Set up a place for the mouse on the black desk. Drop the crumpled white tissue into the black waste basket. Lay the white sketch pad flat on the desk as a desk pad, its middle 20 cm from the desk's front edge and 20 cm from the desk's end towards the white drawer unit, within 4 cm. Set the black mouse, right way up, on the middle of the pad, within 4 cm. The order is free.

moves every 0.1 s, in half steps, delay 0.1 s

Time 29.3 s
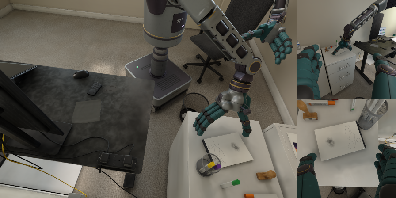C554 R605682332491585448400492505202t500368724i537628727m500628727r463629727e528544414 L669624437439507421421499561202t500620732i537383734m500383734r463383734e702527568

R508496464486468501500
R508496466487470498500
R507504470489474498500e481518495
R504512479491480498500e487524496
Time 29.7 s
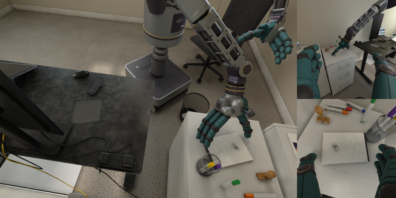C554 R607682324503580440402490483202t500368725i537629727m500629727r463629727e525544413 L669624437439507421421499561202t500620732i537383734m500383734r463383734e702527568

R500508490496488499500e492520499
R498498498
hold
hold
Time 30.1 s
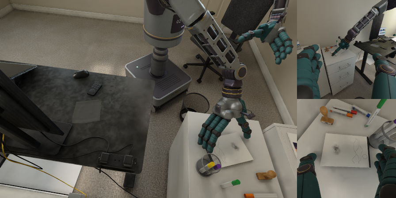C554 R608683321507579439404490476202t500368725i537629727m500629727r463629727e522546413 L669624437439507421421499561202t500620732i537383734m500383734r463383734e701527568

hold
R500506500
R500514498
R500516500498498500500
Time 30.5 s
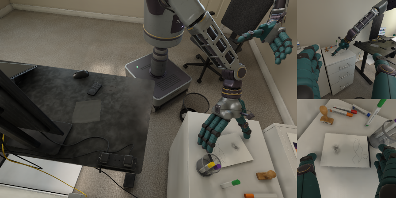C554 R608685321507579439403490476202t500368725i537629727m500629727r463629727e522546413 L669624437439507421421499561202t500620732i537383734m500383734r463383734e701527568

R500512500
Rt500501500
R498508502
hold
